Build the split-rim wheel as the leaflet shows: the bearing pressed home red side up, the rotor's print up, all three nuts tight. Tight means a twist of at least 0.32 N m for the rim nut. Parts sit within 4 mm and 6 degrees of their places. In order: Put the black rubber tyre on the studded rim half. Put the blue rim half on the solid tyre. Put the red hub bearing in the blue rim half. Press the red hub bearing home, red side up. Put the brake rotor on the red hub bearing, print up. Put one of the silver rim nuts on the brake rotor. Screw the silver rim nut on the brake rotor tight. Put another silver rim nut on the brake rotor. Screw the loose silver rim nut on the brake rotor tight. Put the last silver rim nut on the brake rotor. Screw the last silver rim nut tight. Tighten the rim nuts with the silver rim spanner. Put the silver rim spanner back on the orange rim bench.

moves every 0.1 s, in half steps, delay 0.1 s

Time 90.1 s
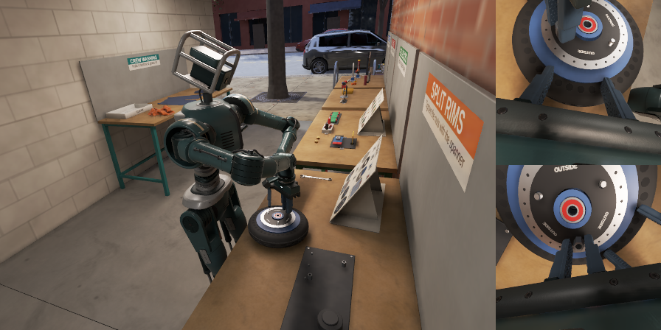C525 R528668496501600499431501572019e494587434 L521670511490567426401501515070e547619622

R500502500500388500500e503492503
R500500500501388498500
R500500500500388500500
R503500499500388500500e503490503
R503502499500388500500
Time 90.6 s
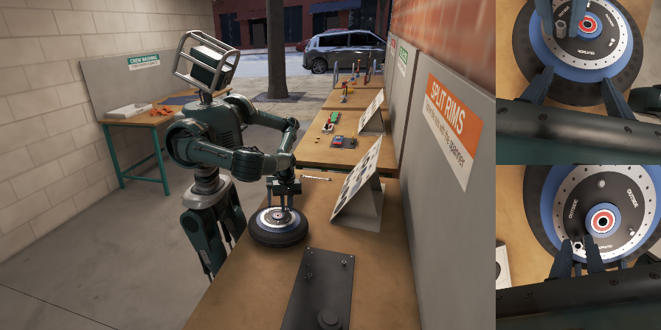C525 R528668496501600499403501477019e495585435 L521670511490567426401501515070e547619622

R500500500500388500500
R500500500500388500500e503488503
R501500498500394500489
R503500499500420500500
R500502500502454501500
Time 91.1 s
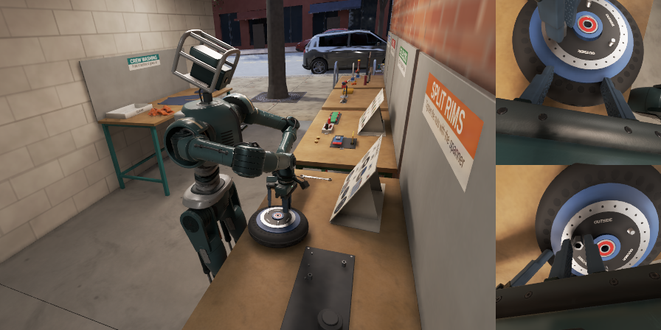C525 R528668496501600499466500406014e495583436 L521670511490567426401501515070e547619622

R501502498502506501500
R501502498500554500500
R501502498499586502496
R501502498499604502500e500502500
R500502500500610500500
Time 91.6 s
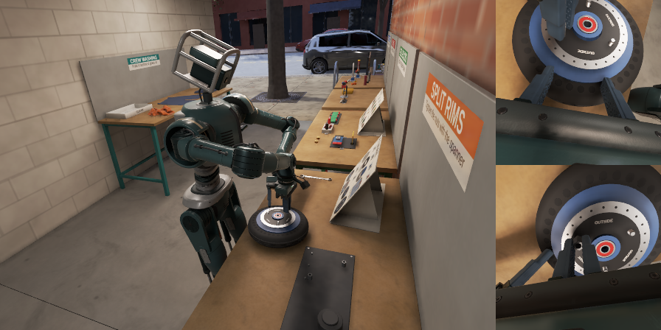C525 R528668496501600500437500423013e495584435 L521670511490567426401501515070e547619622

R501502498500610500500
R501502498500612500500
R501502498499614502500
R501502498499612502500
R500502500500612500500e500502500
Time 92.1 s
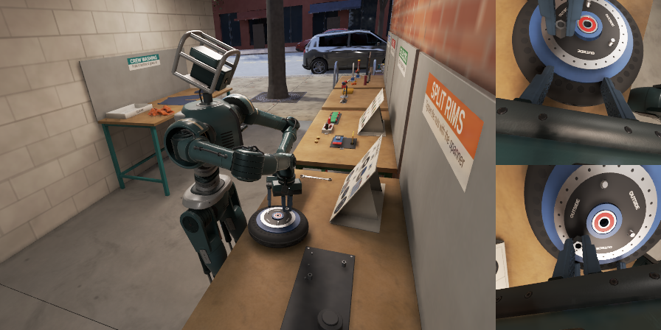C525 R528668496501600500401501515012e494587434 L521670511490567426401501515070e547619622

R501502498500612500500
R501502498499612502500
R501502498499612502500
R501502498499612502500
R501502498500612500500
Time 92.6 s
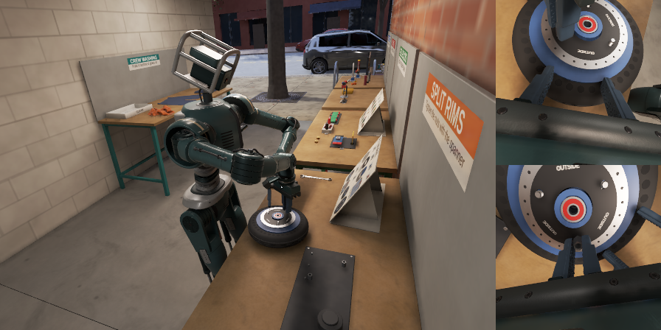C525 R528668496501600500463501593012e494589434 L521670511490567426401501515070e547619622

R501502498500612500500e497506497
R501502498499612502500
R501502498499612502500
R501502498500612500500
R501502498500612500500e498506499
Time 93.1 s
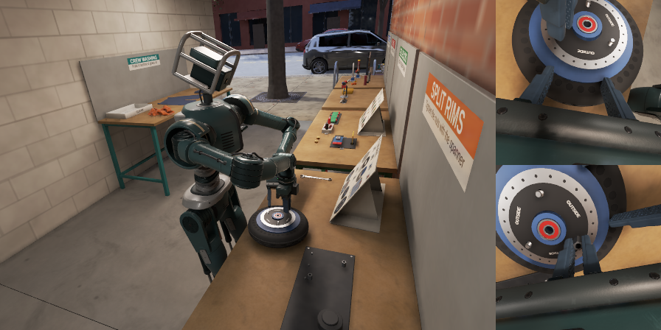C525 R528668496501600500561500579012e493592433 L521670511490567426401501515070e547620622

R501502498499612502500
R501502498499604502500
R501502498500566500500
R501502498500524500500
hold
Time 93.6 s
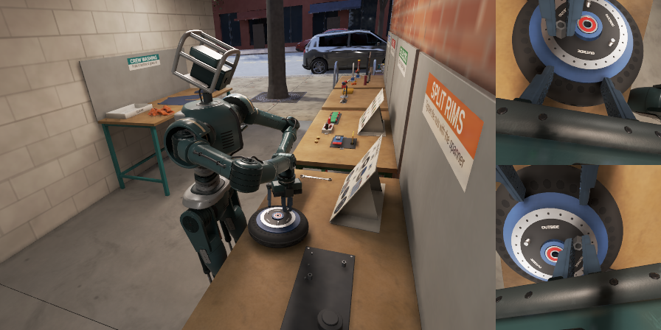C525 R528668496501600499600499510012e493594433 L521670511490567426401501515070e547619622

hold
R501502498500482500510
R501502498500460500507
R502500501500426500500
R501500503500396500500e507484505
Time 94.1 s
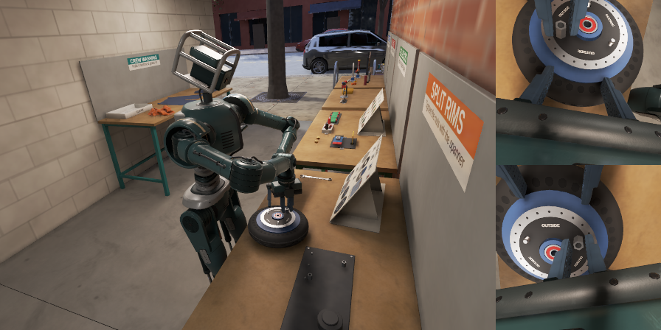C525 R528668496501600499596499529019e493593433 L521670511490567426401501515070e547619622

R502500501500382500500
R500500500502380501500
R500500500502380501500
R501500498500380500500e505486504
R503500499501378498500
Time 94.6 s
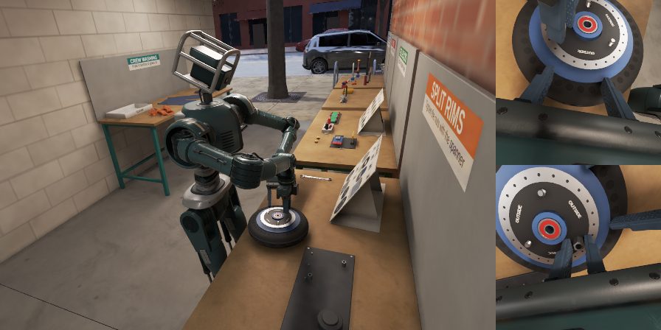C525 R528668496501600500519500598019e494590434 L521670511490567426401501515070e547619622

R502500501501378498500
R500502500500380500500e501488503
R500502500500380500500
R502500501500380500500
R501500498500378500500
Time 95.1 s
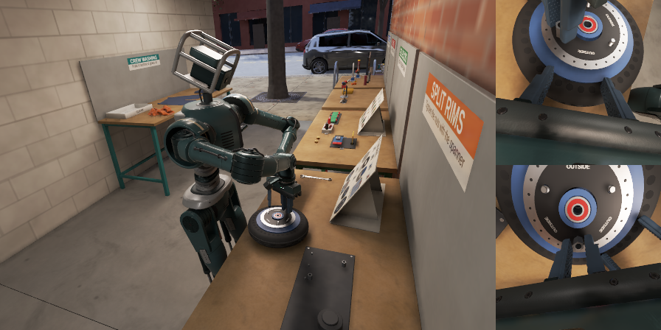C525 R528668496501600500420501559019e494587435 L521670511490567426401501515070e547619622

R501500498500378500500e503486503
R500502500500380500500
R502500501500380500500
R500500500500380500500
R501500498500380500500e500490500
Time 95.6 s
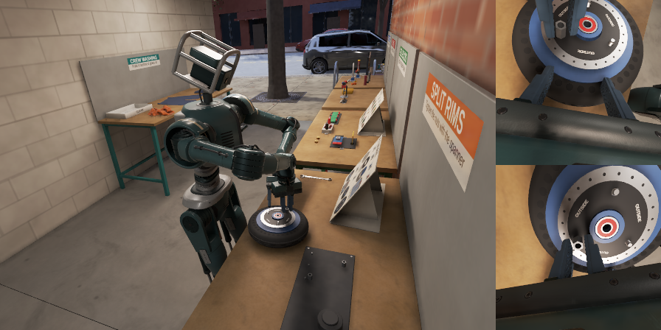C525 R528668496501600499412500453019e495585435 L521670511490567426401501515070e547619622

R501502498500378500500
R502500501500378500500
R502500501502380501500e504490506
R502500501502380501500
R501502498500384500489
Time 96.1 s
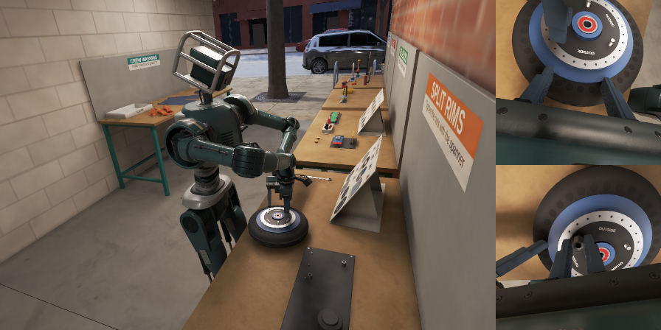C525 R528668496501600500504500400019e496583436 L521670511490567426401501515070e547619622

R501502498500412500500
R500500500500452500500
R500500500500508500500
R500500500500556500495e500500500
R500500500500592500504
